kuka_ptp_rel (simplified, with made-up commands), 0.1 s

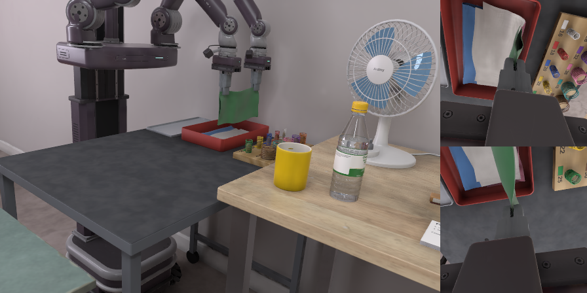R joints -35 61 -13 87 0 46 -55, 467 98 211, -1 -1 -100, 100 1 -1, 2. L joints 15 22 44 75 0 39 76, 466 296 210, 0 0 -100, 100 1 0, 2. Torso joints 819. Base. Camera 1286 -960 421, -58 75 -30, 78 63 7

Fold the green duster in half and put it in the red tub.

R: PTP_REL {A1 -0.18, A2 0.39, A3 -0.11, A4 -0.77, A5 0.00, A6 0.50, A7 0.17}
R: GRIP(0.4)
L: PTP_REL {A1 0.22, A2 0.22, A3 -0.13, A4 -0.23, A5 0.00, A6 0.13, A7 -0.22}
L: GRIP(0.0)
